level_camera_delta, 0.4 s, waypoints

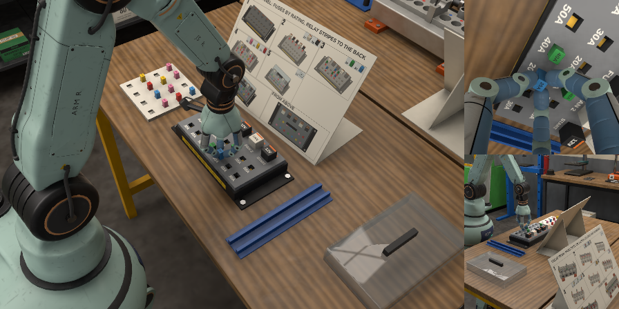R -28 789 697, -2 100 2, 82 0 58, 11, tips 0 -13 146, 12 7 146, -12 7 146. Base. Camera 861, 0 76 66, 100 0 0

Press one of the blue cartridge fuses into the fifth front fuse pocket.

R500508500500500500489t500507497i491495495m509495495
